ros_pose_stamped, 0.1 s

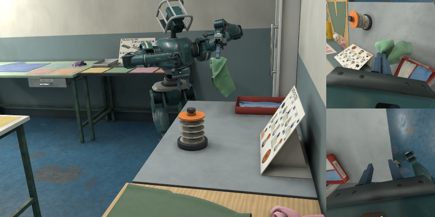R 452 -71 150, 9 15 -99, -50 -85 -17, 44. L 615 89 356, 50 -30 -81, -70 42 -58, 3. Base. Camera 2468 -714 712, -92 23 -31, 26 96 -6
right_pose: {position: {x: 0.4518, y: -0.0712, z: 0.1504}, orientation: {x: -0.962, y: 0.260, z: -0.025, w: 0.083}}
right_gripper: {position: 0.0436}
left_pose: {position: {x: 0.6146, y: 0.0892, z: 0.3560}, orientation: {x: -0.467, y: 0.830, z: -0.265, w: 0.150}}
left_gripper: {position: 0.0027}
base: {forward: 0.0000, left: 0.0000, turn_left: 0.000}

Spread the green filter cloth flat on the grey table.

right_pose: {position: {x: 0.4537, y: -0.0710, z: 0.1519}, orientation: {x: -0.965, y: 0.245, z: -0.028, w: 0.088}}
right_gripper: {position: 0.0466}
left_pose: {position: {x: 0.6145, y: 0.0892, z: 0.3560}, orientation: {x: -0.467, y: 0.830, z: -0.265, w: 0.151}}
left_gripper: {position: 0.0034}
base: {forward: 0.0000, left: 0.0001, turn_left: 0.000}
